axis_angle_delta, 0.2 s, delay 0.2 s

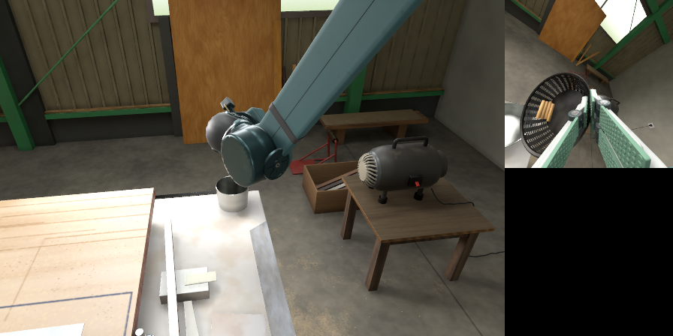R 960 276 240, 79 -43 -43, -6 -76 65, 3. Camera 70 442 712, 83 -11 -55, -14 -99 -1

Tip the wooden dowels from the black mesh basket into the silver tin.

position: -0.6 2.0 0.8; rotation: -0.97 -0.23 -0.05 7.7; gripper: 0.1
